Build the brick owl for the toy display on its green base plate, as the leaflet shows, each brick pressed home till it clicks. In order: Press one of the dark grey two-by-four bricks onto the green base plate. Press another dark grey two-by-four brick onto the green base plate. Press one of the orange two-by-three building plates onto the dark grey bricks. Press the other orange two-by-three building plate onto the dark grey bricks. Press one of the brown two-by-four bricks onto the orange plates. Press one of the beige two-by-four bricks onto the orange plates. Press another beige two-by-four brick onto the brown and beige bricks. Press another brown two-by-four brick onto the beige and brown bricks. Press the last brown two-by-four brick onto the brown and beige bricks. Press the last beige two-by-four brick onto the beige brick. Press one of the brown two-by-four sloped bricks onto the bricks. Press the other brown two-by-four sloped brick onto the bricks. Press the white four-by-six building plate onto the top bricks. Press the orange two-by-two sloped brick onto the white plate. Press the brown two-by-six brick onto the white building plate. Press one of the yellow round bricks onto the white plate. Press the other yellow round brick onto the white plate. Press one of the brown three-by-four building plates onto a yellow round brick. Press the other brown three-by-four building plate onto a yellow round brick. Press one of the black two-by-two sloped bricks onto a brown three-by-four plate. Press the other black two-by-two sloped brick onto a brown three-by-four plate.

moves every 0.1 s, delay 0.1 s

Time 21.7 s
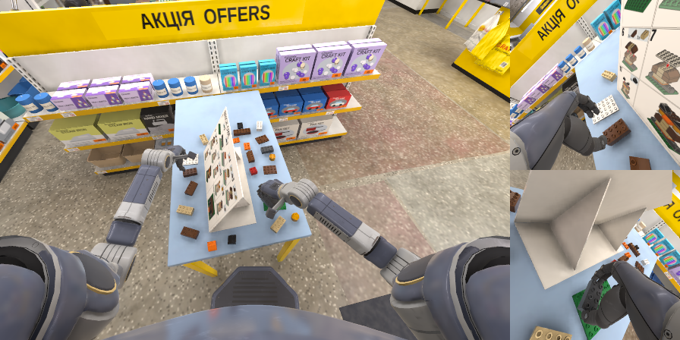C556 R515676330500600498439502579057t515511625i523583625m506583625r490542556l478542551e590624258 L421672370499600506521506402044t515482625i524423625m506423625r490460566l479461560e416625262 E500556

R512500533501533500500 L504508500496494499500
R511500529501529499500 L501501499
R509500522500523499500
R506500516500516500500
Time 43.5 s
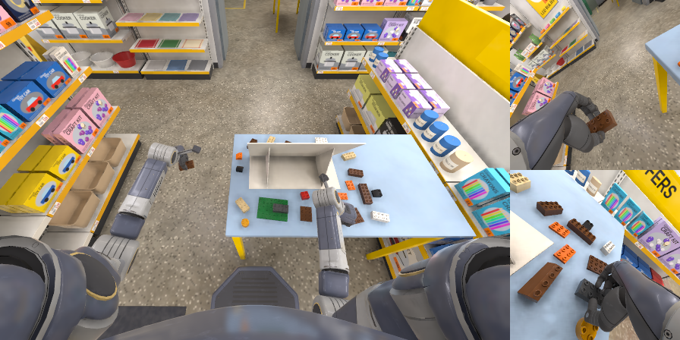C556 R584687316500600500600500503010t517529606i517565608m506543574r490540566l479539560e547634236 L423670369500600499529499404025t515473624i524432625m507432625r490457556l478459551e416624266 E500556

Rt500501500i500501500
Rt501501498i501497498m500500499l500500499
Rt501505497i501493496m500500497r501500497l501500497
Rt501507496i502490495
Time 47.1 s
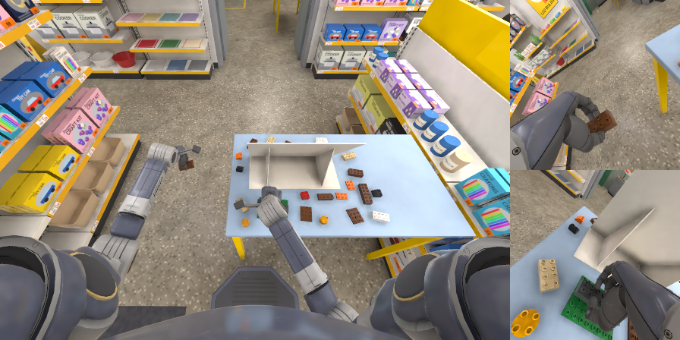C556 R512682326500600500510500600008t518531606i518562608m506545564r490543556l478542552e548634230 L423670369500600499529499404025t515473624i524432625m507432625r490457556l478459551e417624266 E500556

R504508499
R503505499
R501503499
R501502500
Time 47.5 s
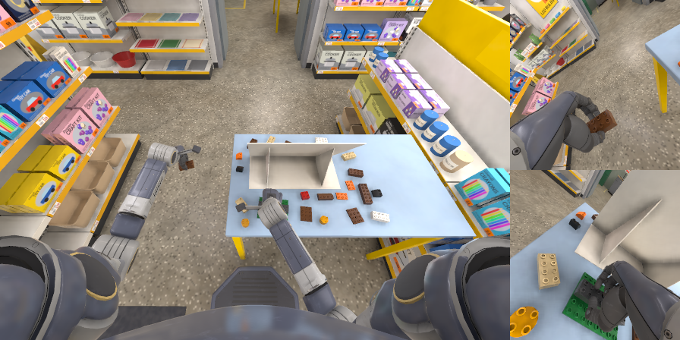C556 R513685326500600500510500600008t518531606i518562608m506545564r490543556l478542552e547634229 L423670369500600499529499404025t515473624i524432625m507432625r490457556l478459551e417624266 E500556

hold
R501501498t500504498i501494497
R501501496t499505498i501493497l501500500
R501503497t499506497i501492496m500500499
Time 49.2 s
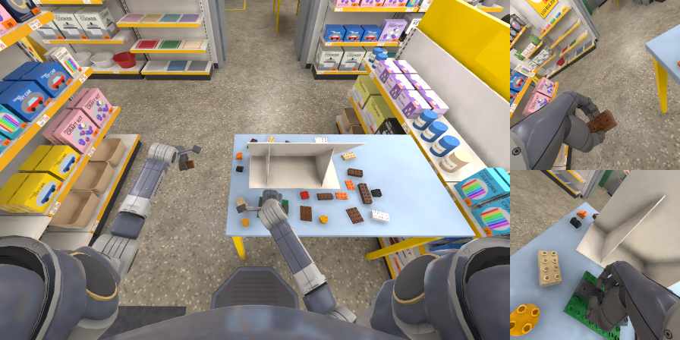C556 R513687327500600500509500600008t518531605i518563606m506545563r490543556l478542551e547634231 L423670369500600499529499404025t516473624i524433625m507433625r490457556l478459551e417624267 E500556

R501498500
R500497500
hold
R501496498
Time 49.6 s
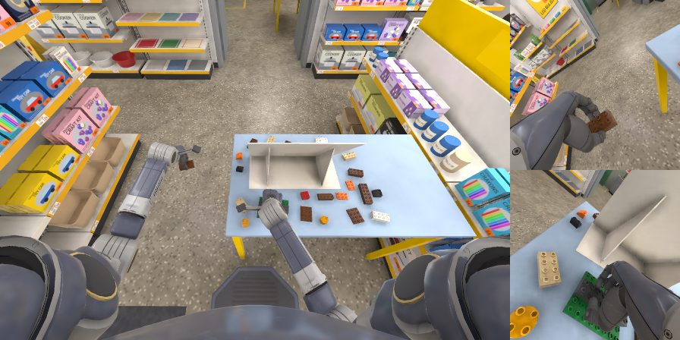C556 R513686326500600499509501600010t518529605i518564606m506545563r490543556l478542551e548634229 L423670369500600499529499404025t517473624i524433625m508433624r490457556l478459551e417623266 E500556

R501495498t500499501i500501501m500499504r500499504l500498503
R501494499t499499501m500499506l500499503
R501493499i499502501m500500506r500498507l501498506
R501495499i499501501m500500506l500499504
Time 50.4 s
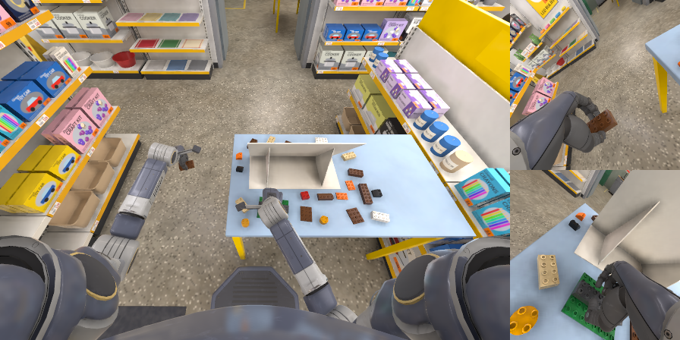C556 R513683326500600499509501600012t517528606i517566608m506544573r490541564l478540558e547634230 L423670369500600499529499404025t517473624i524433625m508433624r490457556l478459551e417624266 E500556

R508493501m500500501l500500501
R517488502r500499501
R532490504
R547496507500499500500l501499501
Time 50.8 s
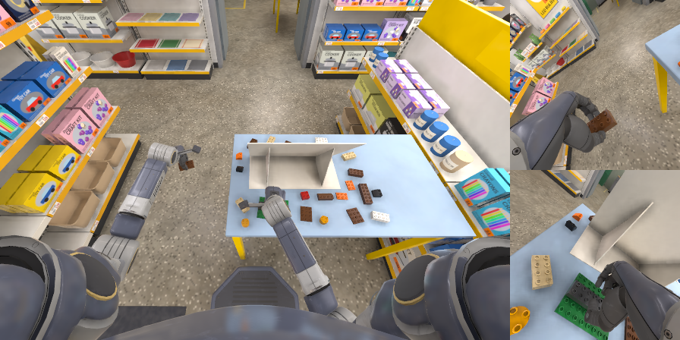C556 R517680327500600500509500600013t517527607i517567608m506544574r490541565l478540559e546633228 L423670369500600499529499404025t516473624i522432625m506433624r490457556l478459551e417624266 E500556

R554500508
R556501509
R557500509501499500500 Lt502465486
R558500509
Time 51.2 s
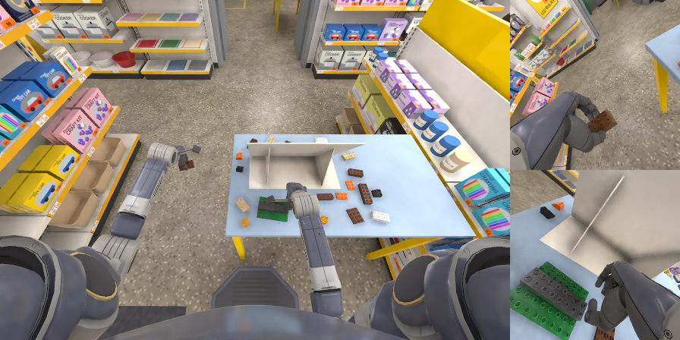C556 R542680331499600500508500600013t517527607i517567608m506544574r490540566l479539560e544633228 L423670369500600499529499404025t516473624i522432625m506433624r490457556l478459551e416624266 E500556

R557501509500499499500
R557501509
R557500509
R556500509501499500500
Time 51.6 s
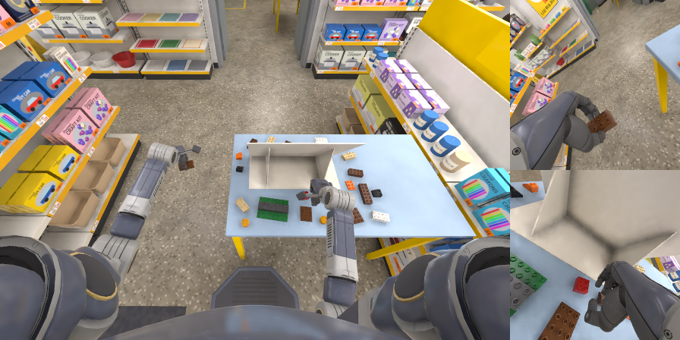C556 R567680336500600500507500600013t517527607i517567608m506544574r490540566l479539560e550635236 L423670369500600499529499404025t516473624i522432625m506433624r490457556l478459551e416624266 E500556

R554501508
R550501508
R540500506
R529499504 Lt502465486i499519494
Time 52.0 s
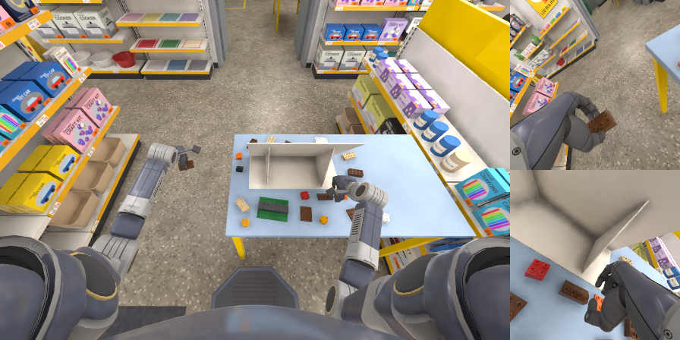C556 R590680340500600501506499600013t517527607i517567608m506544574r490540566l479539560e559635245 L423670369500600499529499404025t516473624i522432625m506433624r490457556l478459551e416624266 E500556

R515499502
hold
R500500499
R500500499500499500500
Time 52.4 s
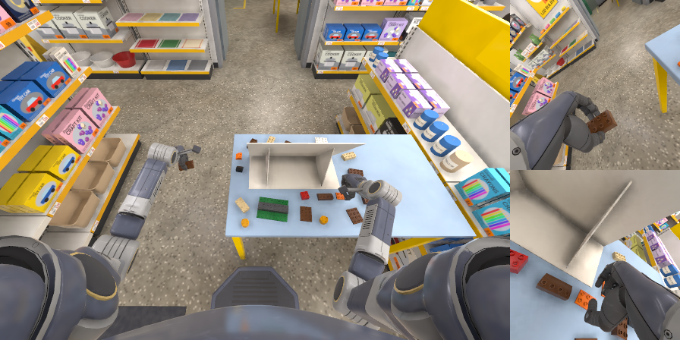C556 R596680341500600501506500600013t517527607i517567608m506544574r490540566l479539560e561635246 L423670369500600499529499404025t514473624i524433625m506433625r490457556l478459551e416624266 E500556

hold
hold
hold
hold
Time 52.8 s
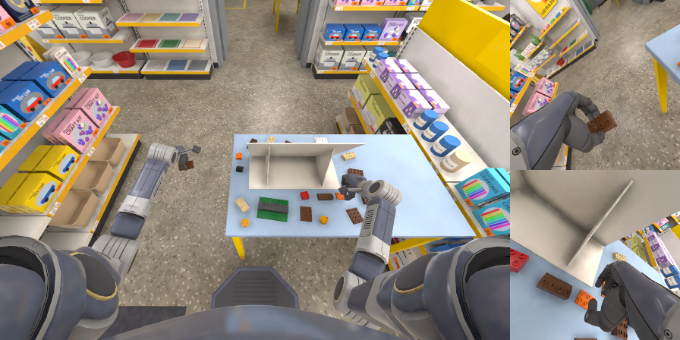C556 R596680341500600500505500600013t517527607i517567608m506544574r490540566l479539560e562635247 L423670369500600499529499404025t514473624i524433625m507433625r490457556l478459551e416624266 E500556

R499499499
hold
R499500499
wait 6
R501507498500501500500
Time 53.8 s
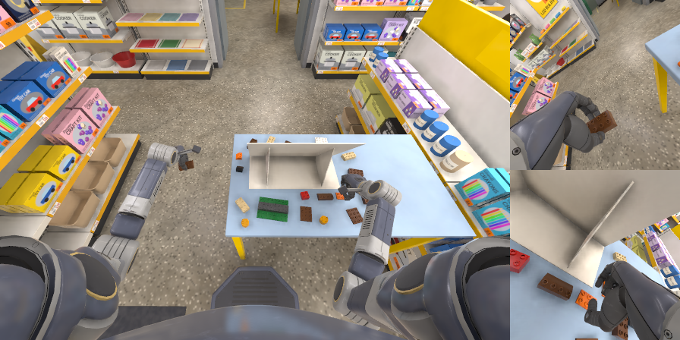C556 R595680341500600500505500600013t517527607i517567608m506544574r490540566l479539560e562635246 L423670369500600499529499404025t514473624i524433625m507433625r490457556l478459551e416624266 E500556

R502514497
R501518497499501499500
R501518498
R500515499500500500500e504500499
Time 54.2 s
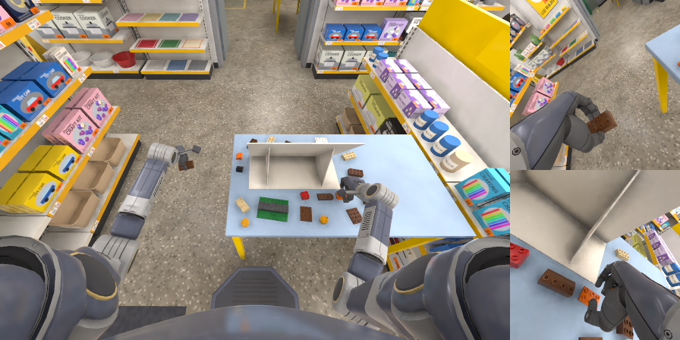C556 R596687340500600499507501600013t517527607i517567608m506544574r490540566l479539560e561635246 L423670369500600499529499404025t514473624i524433625m507433625r490457556l478459551e416624266 E500556

R500510499t500505500i500496500
Ri500495500 Lt505465486m499517493
Ri500495500
R500500499t501500500
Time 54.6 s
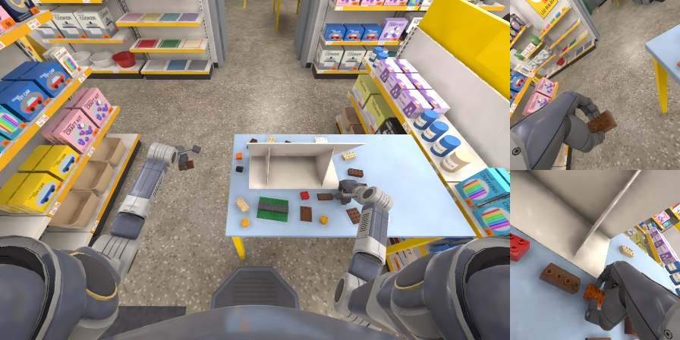C556 R596691340500600499506501600008t517531607i518564608m506543574r490540566l479539560e562635246 L423670369500600499529499404025t515473624i524433625m506433625r490457556l478459551e416624266 E500556

Rt501500498i501497498m500500499r500500499l500500499
Rt501504497i501495497m500500497r500500497l500500497
Rt500502498i501497498l501500497
Rt500504499i501496499m500500497r500500497
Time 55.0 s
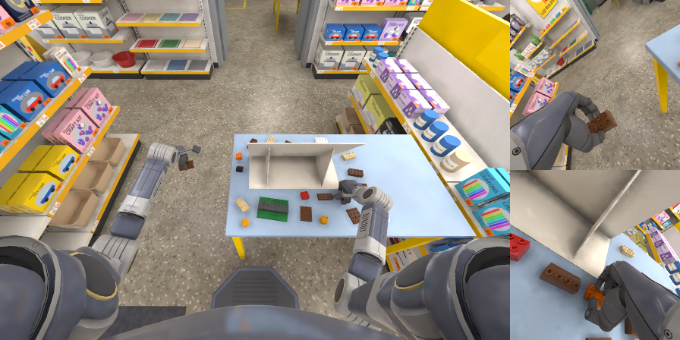C556 R596691340500600499506501600008t518530606i518562607m506543573r490540565l479539559e562635246 L423670369500600499529499404025t515473624i524433625m506433625r490457556l478459551e416624266 E500556

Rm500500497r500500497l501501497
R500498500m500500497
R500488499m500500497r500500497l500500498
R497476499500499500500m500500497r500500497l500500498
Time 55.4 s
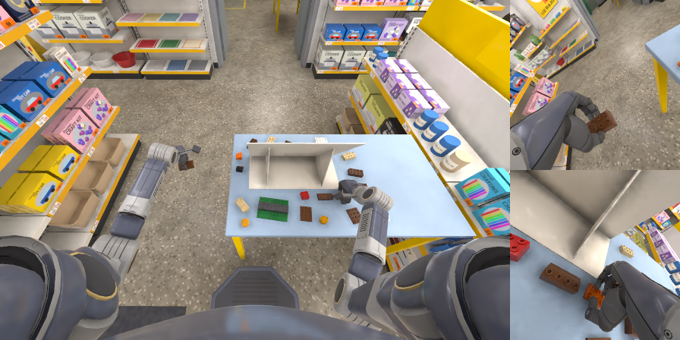C556 R596690340500600499506501600007t518530607i518562608m506544568r490540561l479540555e562635246 L423670369500600499529499404025t515473624i524433625m506433625r490457556l478459551e416624266 E500556

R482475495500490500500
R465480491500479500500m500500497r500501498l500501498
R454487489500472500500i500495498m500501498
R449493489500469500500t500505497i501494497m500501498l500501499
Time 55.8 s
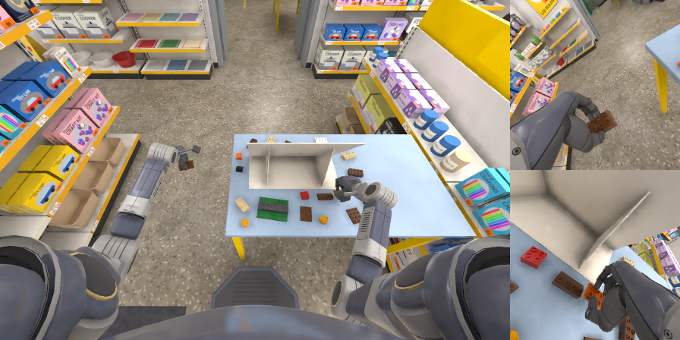C556 R586680338501600500485500599007t518531607i518562608m506544565r490540558l479540552e558635243 L423670369500600499529499404025t515473624i524433625m506433625r490457556l478459551e416624266 E500556

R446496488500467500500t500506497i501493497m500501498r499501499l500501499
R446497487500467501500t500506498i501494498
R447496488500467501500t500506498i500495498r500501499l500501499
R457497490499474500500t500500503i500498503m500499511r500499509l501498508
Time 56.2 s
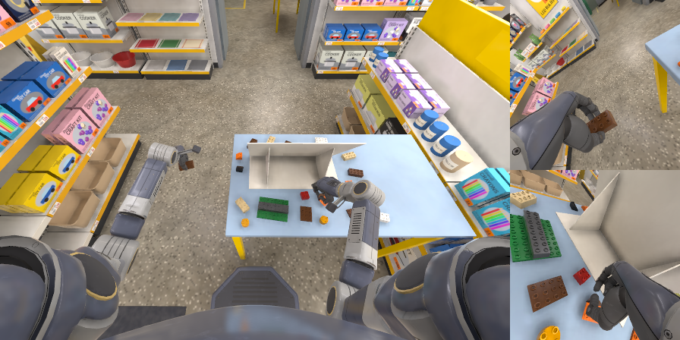C556 R562678333501600500439500579000t518537604i519554605m506545563r490541557l478541551e556635242 L423670369500600499529499404025t515473624i524433625m506433625r490457556l478459551e416624266 E500556

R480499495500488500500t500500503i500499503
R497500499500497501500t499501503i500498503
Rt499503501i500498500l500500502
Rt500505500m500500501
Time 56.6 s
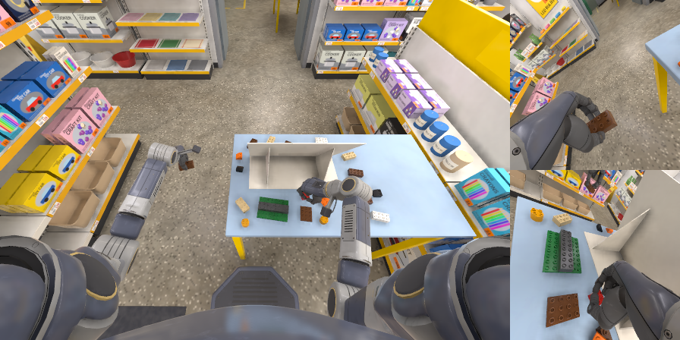C556 R554678331501600500426501567000t518539607i519552608m506544573r490540566l479539559e557635242 L423670369500600499529499404025t515473624i524433625m506433625r490457556l478459551e416624266 E500556

R501499499500500500500t500502499i500498499
R510498499t500498499i500501499
R523496499500501500500t500489500i499511500
R537494499500503501500t499482501i498520500
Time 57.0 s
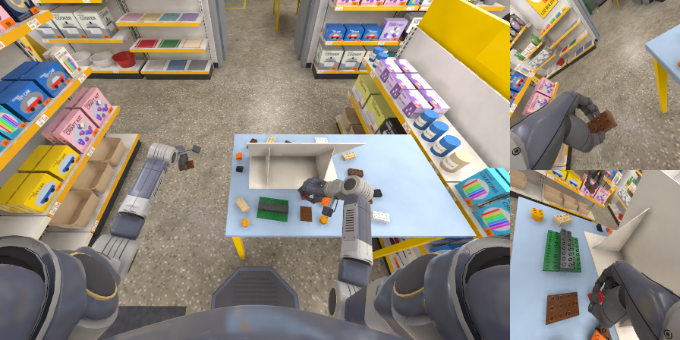C556 R557677331501600500426501567000t517539606i519553608m506543574r490540566l479539559e559635243 L423670369500600499529499404025t515473624i524433625m506433625r490457556l478459551e417624266 E500556

R546493499500503501500t499483501i497520500
R544493499500502500500t499489499
R534495499500502500500t500495499
R520497499
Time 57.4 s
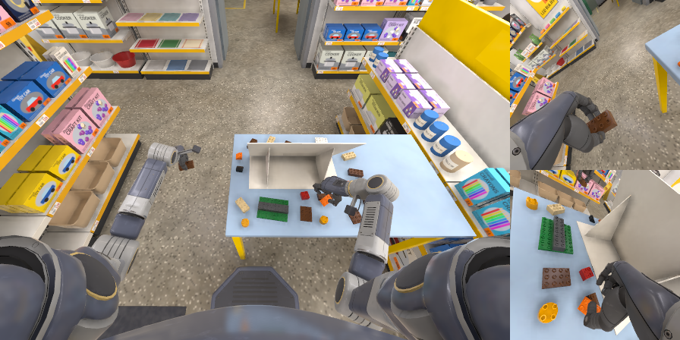C556 R575675331500600500429500570023t516521607i516574608m506544574r490540566l479539559e564634248 L423670369500600499529499404025t515473624i524433625m506433625r490457556l478459551e416624266 E500556

R507498499
hold
hold
hold
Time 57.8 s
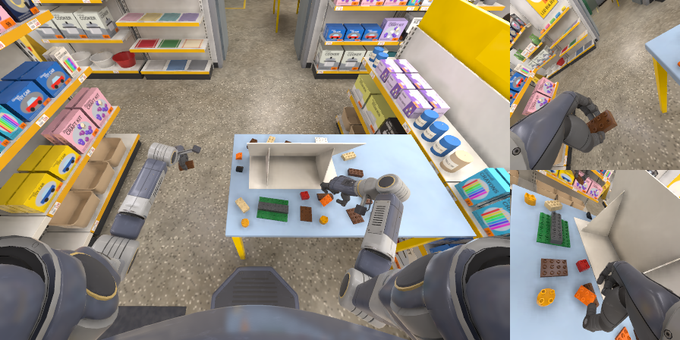C556 R578674331500600500429500571024t517520606i516575608m506544574r490540566l479539559e565634248 L423670369500600499529499404025t515473624i524433625m506433625r490457556l478459551e416624266 E500556

R500500499
hold
hold
R501500498499507502500
R501501498498515505500
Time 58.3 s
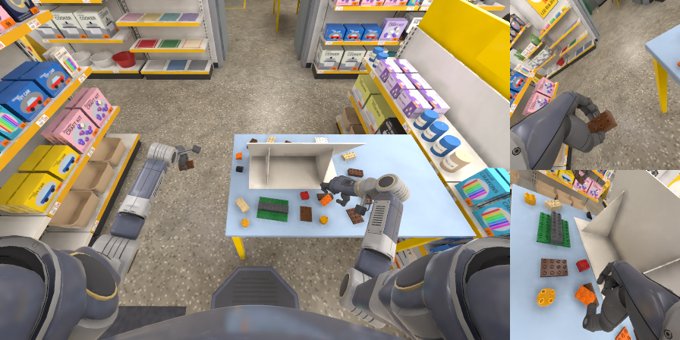C556 R578674331499600499432500573024t517520606i516575608m506544574r490540566l479539559e565634248 L423670369500600499529499404025t515473624i524433625m506433625r490457556l478459551e416624266 E500556

R502502498498522508500
R502502498499527510500
R502502497500530511500
R503503496501531511500
